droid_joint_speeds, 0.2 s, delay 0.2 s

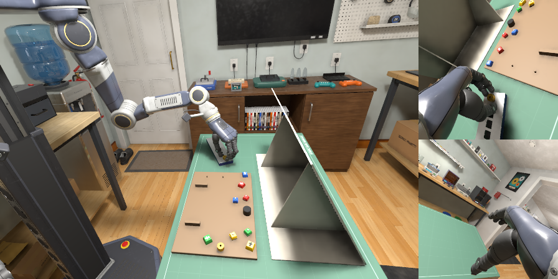R joints 59 96 -135 128 -23 -74 127, 485 -237 250, 64 -5 -77, 76 -5 64, 96, tips 15 -12 123, 21 106 124, 4 106 125, -13 107 122, -28 104 102. L joints 67 19 -45 84 37 -68 -40, 482 356 34, 0 0 -100, -96 26 0, 20, tips 15 -29 124, 24 -65 125, 6 -64 125, -10 -40 66, -21 -39 60. Torso joints 689. Base. Camera 734 -234 471, -40 77 -49, 90 43 -7

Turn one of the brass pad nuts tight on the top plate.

[0.00, 0.00, 0.00, 0.00, 0.00, 0.00, 0.00, 0.00, 0.000, 0.000, 0.000, 0.000, 0.000, 0.000, 0.000, 0.000, 0.000, 0.000, 0.000, 0.000, 0.000, 0.000, 0.000, 0.00, 0.00, 0.00, 0.00, 0.00, 0.00, 0.00, 0.87, 0.000, -0.021, 0.000, 0.001, 0.022, -0.002, 0.000, 0.021, 0.000, 0.000, 0.000, 0.000, 0.000, 0.000, 0.000, 0.000, 0.000, 0.000, 0.00]
